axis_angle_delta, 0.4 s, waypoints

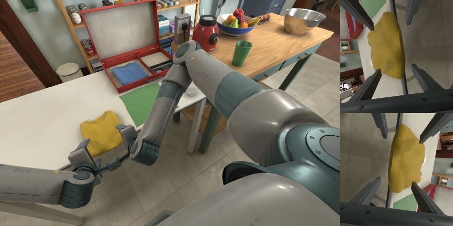R 536 -71 19, 77 10 -63, 63 -1 78, 90. L 538 65 20, 77 -11 -62, -63 1 -78, 90. Base. Camera 120 -43 608, 54 -36 -76, -55 -83 0

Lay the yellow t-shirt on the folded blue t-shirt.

right position: 0.0 0.1 0.1; rotation: 0.19 -0.93 0.33 0.2
left position: 0.1 0.1 -0.1; rotation: 0.26 0.48 0.83 0.1
base: 0.0 0.0 0.0
